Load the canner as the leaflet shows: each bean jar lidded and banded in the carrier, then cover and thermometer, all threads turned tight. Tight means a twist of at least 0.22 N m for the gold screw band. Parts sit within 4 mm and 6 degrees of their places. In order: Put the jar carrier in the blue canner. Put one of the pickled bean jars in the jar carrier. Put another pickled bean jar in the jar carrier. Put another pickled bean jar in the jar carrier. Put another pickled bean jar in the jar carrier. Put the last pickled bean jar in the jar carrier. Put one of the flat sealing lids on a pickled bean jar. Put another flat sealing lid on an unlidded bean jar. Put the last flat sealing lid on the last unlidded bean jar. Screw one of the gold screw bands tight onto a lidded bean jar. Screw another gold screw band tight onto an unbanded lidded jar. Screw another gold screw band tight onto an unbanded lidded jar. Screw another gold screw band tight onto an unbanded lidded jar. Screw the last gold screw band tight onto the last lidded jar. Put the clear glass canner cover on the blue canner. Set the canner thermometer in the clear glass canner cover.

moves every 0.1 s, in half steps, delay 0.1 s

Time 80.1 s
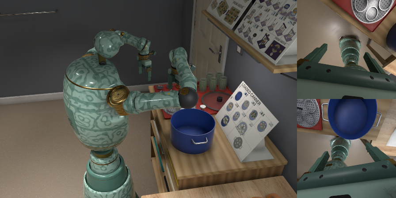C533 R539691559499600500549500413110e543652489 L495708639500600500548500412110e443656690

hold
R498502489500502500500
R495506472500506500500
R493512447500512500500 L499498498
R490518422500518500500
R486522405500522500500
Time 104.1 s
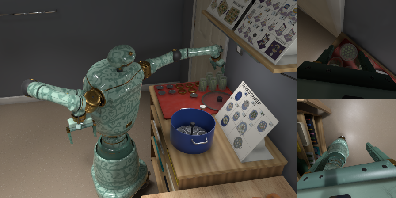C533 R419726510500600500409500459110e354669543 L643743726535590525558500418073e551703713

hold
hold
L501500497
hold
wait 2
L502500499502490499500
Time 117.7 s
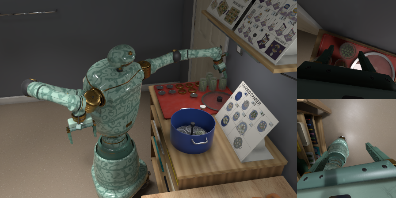C533 R419726510500600500409500459110e354668542 L646742706542590511525499403073e551704713

L509532492
L503538498
L498538501
L498532501
L500518500
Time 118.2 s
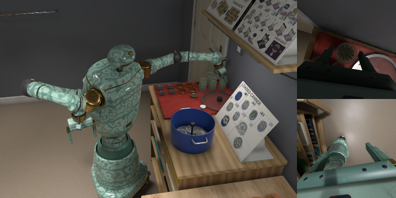C533 R419726510500600500409500459110e354668542 L647753704542590511525499403073e552706712

hold
hold
L498498501500500500460
L500500500500500500460
L500500500500500500460
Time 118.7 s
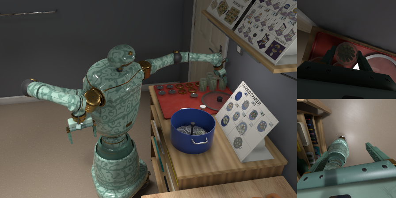C533 R419726510500600500409500459110e354668542 L647754704542590511525499403061e552706712

L500500500500500500490
L500500500500500500490
L500500500500500500490
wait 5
L500482500
L500458500
L497428499
L496402498
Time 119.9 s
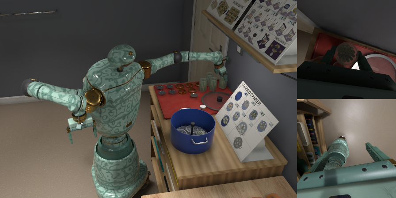C533 R419726510499600500409500459110e354668542 L647748704542590511525500403061e553706712

L498392497
L496392491500502500500
L486402469500506500500
L475416442500510500500
L464444415499514498500
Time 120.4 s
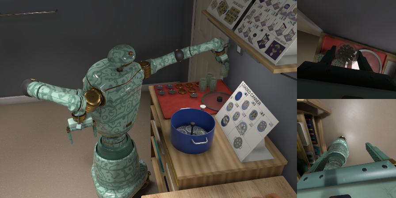C533 R419726510499600500409500459110e354668542 L645721700542590510523500403061e556700708

L458472396499516498500
L455492391500518500500
L452496387500520500500e501494502
L451496388500520500500
L452496390498518501500
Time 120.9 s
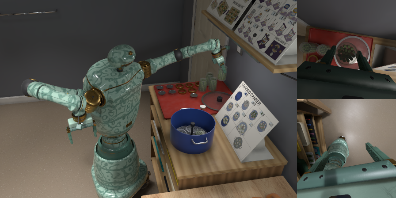C533 R419726510499600500409500459110e354668542 L632716669545590502505500400061e556699708

L451498388499518503500
L451498386501520502500
L450498387500520500500
L450496387498520501500
L451496388498518501500
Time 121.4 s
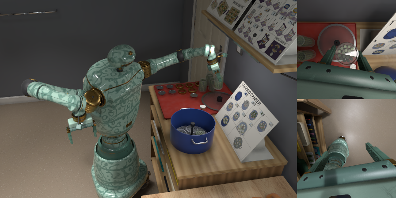C533 R419726510499600500409500459110e354668542 L619716642543590495489500401061e560698701

L451498388500518500500
L451498388499520498500
L450496387499520498500
L450496387500518500500
L450496391500518500500
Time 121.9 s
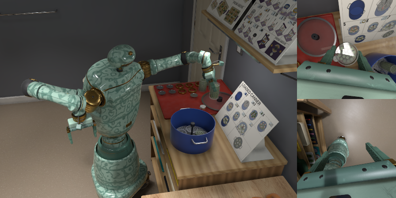C533 R419726510499600500409500459110e354668542 L606716611542590488472500404061e567695685

L450496391498518501500
L450496391498518501500
L450496391499520498500
L449498390499520498500
L451500393500518500500
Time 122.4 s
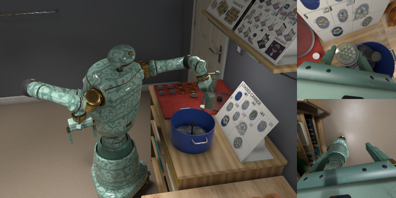C533 R419727510499600500409500459110e354668542 L592716581539590481456500410061e570692662

L455506398500518500500
L465530424499514498500
L479556454499508498500
L492574481
L498580497
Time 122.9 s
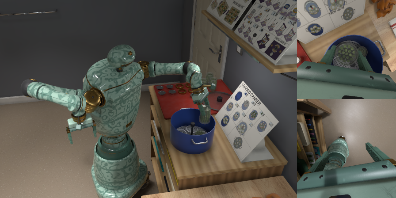C533 R419727510500600500409500459110e354668542 L583725560537590477445501416061e569695643

L501580504
L501580504
L499564503
L499544503
L499520503e499522503
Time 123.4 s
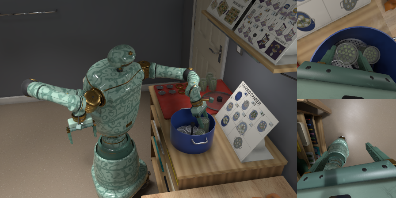C533 R419727510500600500409500459110e354668542 L583746560537590476445500416061e569707645

hold
L498498501
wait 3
L497496502
hold
hold
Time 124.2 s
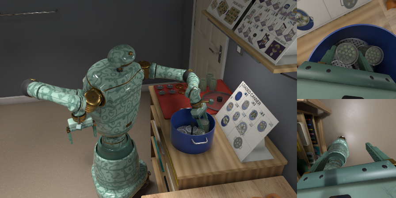C533 R419727510500600500409500459110e354668542 L583747560537590476445500416061e569710645

hold
L500500500
L500504500
L500506500
L498506501
L498508501
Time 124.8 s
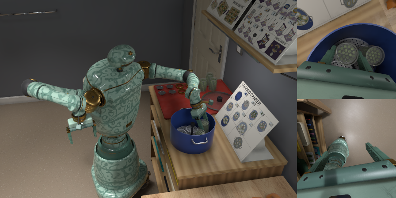C533 R419727510500600500409500459110e354668542 L583749560536590476445500416061e569711645

L498508501
L499508503
L498508501
L498506501500500500510
L498502501500500500509
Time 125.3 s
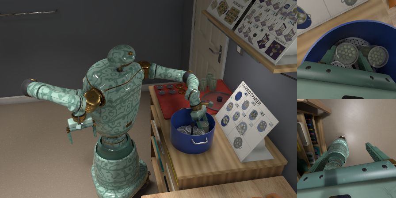C533 R419727510500600500409500459110e354668542 L583752560536590476445500416061e569713645

hold
hold
hold
hold
L500478500
L500454500
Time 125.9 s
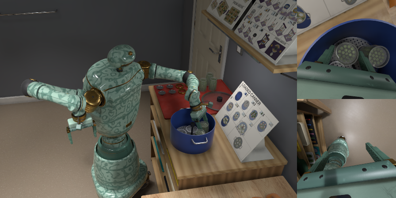C533 R419727510500600500409500459110e354668542 L583752560536590476445500416070e569713645

L499424503
L501408512500500500503
L511420548501500502500
L521452587503498505500
L529476613502496506500
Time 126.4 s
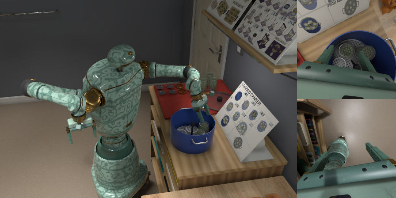C533 R419727510500600500409500459110e354668542 L584734565536590476445500416073e570702648

L531492624503496508500
L531502627504496507500
L531502627506498505500
L531504627504498507500
L529504628504496507500
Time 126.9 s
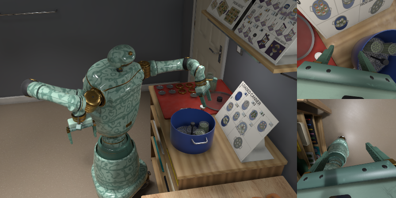C533 R419727510500600500409500459110e354668542 L592731597532592480447500415073e569701678

L529504628504496507500
L529506625504496507500
L531506627504496507500
L531504627504496507500
L529504625504496507500
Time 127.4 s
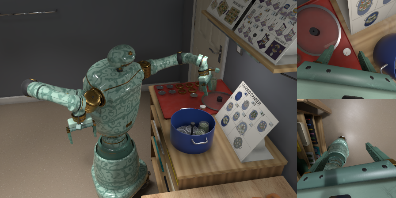C533 R419727510500600500409500459110e354668542 L601732631528595483450499413073e559703704

L528504623504496507500
L528504623504496507500
L528504626504496507500
L529502625503496505500
L528504623503496505500
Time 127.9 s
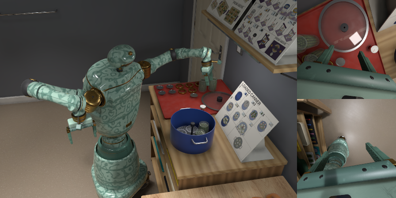C533 R419727510500600500409500459110e354668542 L610733665522597487453499412073e546703719

L529504625503498505500
L528504623505498504500
L529504625506496505500
L529506621504496507500
L528514612503496505500
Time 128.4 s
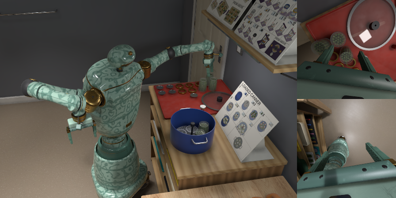C533 R419726510500600500409500459110e354668542 L618734699517598491455499411073e542702722

L524524600505496504500
L516534562
L507536524
L502524506
hold
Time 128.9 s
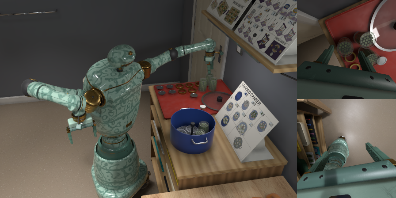C533 R419726510500600500409500459110e354668542 L624742720513599493457499410073e545703719

hold
hold
hold
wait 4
L500514500
L501528502
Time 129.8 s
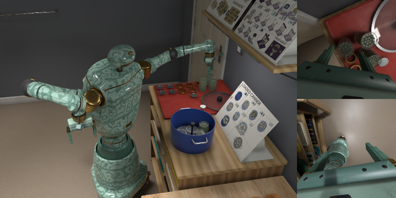C533 R419726510500600500409500459110e354668542 L624743720514599493457500410073e545703720

L501536502
L501540502
L500538500
L498530501
L498516501
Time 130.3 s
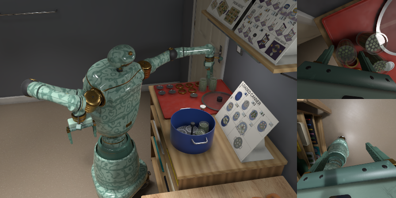C533 R419726510500600500409500459110e354668542 L624753720513599493457500410073e544703720

L500504500
hold
L500500500500500500460
L500500500500500500460
L499498498500500500460
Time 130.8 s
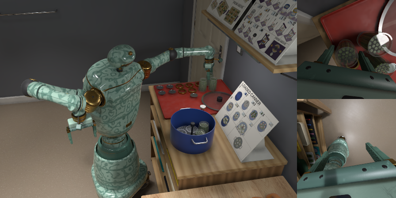C533 R419726510500600500409500459110e354668542 L624755720513599493457500410060e544704721

L500498500500500500490
L500498500500500500490
L500498500500500500490
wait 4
L497478499
L497454499
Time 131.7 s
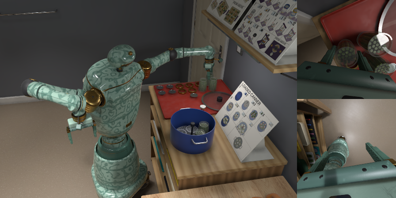C533 R419726510500600500409500459110e354668542 L624755720513599493457500410060e544704720

L497426499
L499402498
L498390497
L495390489500502500500
L487402463500506500500
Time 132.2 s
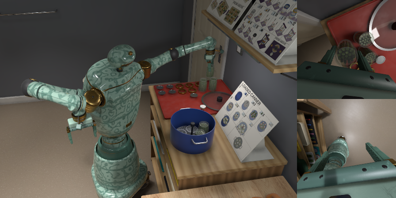C533 R419726510499600500409500459110e354668542 L624734720514599493457500410060e548702717

L478420435500510500500
L466450412502514499500
L459478393500516500500
L453492384498518501500
L453496384498518501500
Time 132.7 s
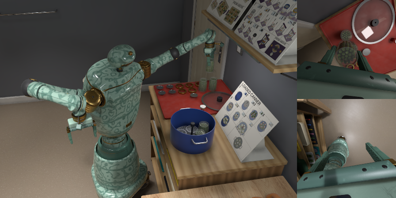C533 R419726510499600500409500459110e354668542 L617717701514599493449501414060e548700717

L454498386499518503500
L453500384499518503500
L454500386498516501500e516494484
Re499496498 L455498383498518501500e522490475
L452496383498518501500
